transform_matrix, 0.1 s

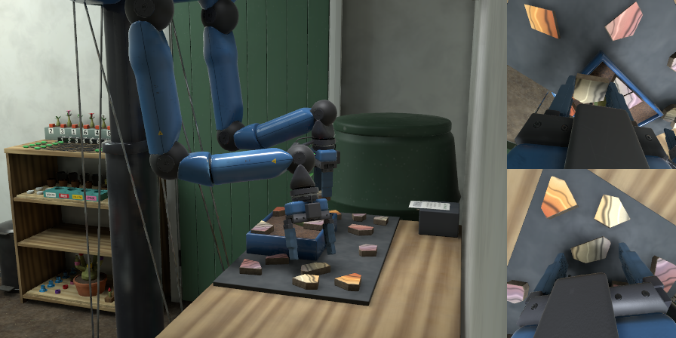R 468 -180 63, 21 -26 -94, -77 -64 0, 88. L 419 147 134, 0 0 -100, 53 -85 0, 54. Base. Camera 782 -1490 546, -32 92 -20, 94 33 -1
right matrix: 0.605 -0.767 0.212 0.468 -0.723 -0.641 -0.258 -0.180 0.334 0.003 -0.943 0.063; gripper: 0.088
left matrix: 0.851 0.525 0.003 0.419 0.525 -0.851 0.002 0.147 0.003 0.000 -1.000 0.134; gripper: 0.054
base: 0.000 0.000 0.000

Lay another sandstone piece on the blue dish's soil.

right matrix: 0.605 -0.767 0.213 0.468 -0.723 -0.641 -0.257 -0.180 0.333 0.002 -0.943 0.063
left matrix: 0.585 0.811 0.003 0.420 0.811 -0.585 -0.006 0.140 -0.003 0.006 -1.000 0.135; gripper: 0.044
